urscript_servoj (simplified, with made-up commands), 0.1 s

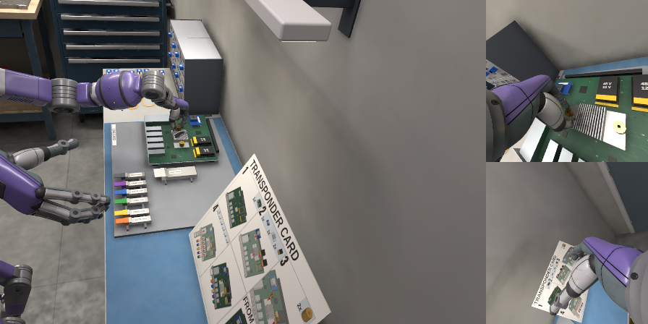R joints 38 75 41 139 -115 95 -42, 421 -356 414, 86 43 -27, 35 -89 -30, 96, tips 15 -12 123, 21 106 124, 4 106 125, -13 107 122. L joints 79 27 -35 73 14 -90 58, 660 294 53, 0 0 -100, -75 -66 0, 10, tips 15 -29 124, 15 -65 125, 7 -43 71, -10 -40 66. Torso joints 439. Base. Camera 487 -845 815, 28 74 -61, 96 -27 11
right: servoj([0.6702, 1.3058, 0.7125, 2.4233, -1.9986, 1.6608, -0.7391])
right: rq_move(0)
right: set_thumb([0.015, -0.012, 0.123])
right: set_index([0.021, 0.106, 0.124])
right: set_middle([0.004, 0.106, 0.125])
right: set_ring([-0.013, 0.107, 0.122])
left: servoj([1.3719, 0.4763, -0.6104, 1.2749, 0.2394, -1.5776, 1.0044])
left: rq_move(229)
left: set_thumb([0.015, -0.029, 0.124])
left: set_index([0.015, -0.065, 0.125])
left: set_middle([0.007, -0.043, 0.071])
left: set_ring([-0.010, -0.040, 0.066])
set_torso([0.439])
set_base([0.000, 0.000, 0.0000])

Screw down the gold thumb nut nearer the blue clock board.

left: set_thumb([0.015, -0.030, 0.124])
left: set_index([0.015, -0.065, 0.126])
left: set_middle([0.007, -0.044, 0.075])
